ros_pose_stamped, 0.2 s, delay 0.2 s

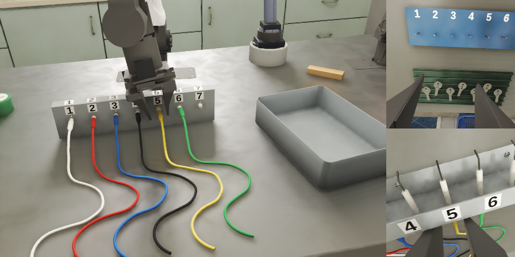R 332 -291 893, 19 17 -97, -11 98 15, 30. L 397 295 961, 3 1 -100, 4 100 1, 75. Camera 927 -259 1225, -85 5 -53, 7 100 -3
right_pose: {position: {x: 0.3317, y: -0.2908, z: 0.8931}, orientation: {x: -0.048, y: 0.991, z: 0.080, w: 0.100}}
right_gripper: {position: 0.0300}
left_pose: {position: {x: 0.3974, y: 0.2946, z: 0.9612}, orientation: {x: 0.019, y: 1.000, z: 0.006, w: 0.017}}
left_gripper: {position: 0.0750}

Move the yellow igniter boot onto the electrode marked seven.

right_pose: {position: {x: 0.3346, y: -0.2872, z: 0.8889}, orientation: {x: -0.047, y: 0.990, z: 0.085, w: 0.105}}
right_gripper: {position: 0.0000}
